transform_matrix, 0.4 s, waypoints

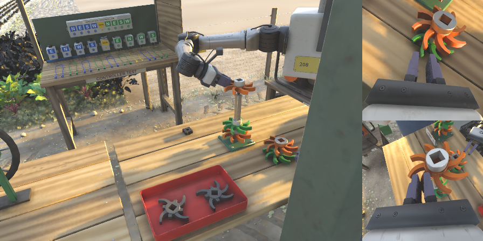R 372 -322 1077, -48 73 -50, 84 55 0, 9. L 455 -2 850, -17 -85 -50, -98 19 0, 18. Base. Camera 1286 -17 1491, -74 -43 -52, -46 88 -7
right matrix: -0.275 0.836 -0.475 0.372 0.414 0.549 0.726 -0.322 0.867 0.003 -0.498 1.077; gripper: 0.009
left matrix: -0.099 -0.981 -0.167 0.455 -0.492 0.194 -0.849 -0.002 0.865 -0.001 -0.502 0.850; gripper: 0.018
base: 0.000 0.000 0.000

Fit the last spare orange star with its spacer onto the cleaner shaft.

right matrix: -0.275 0.836 -0.475 0.373 0.413 0.549 0.727 -0.322 0.868 0.004 -0.496 0.991; gripper: 0.000
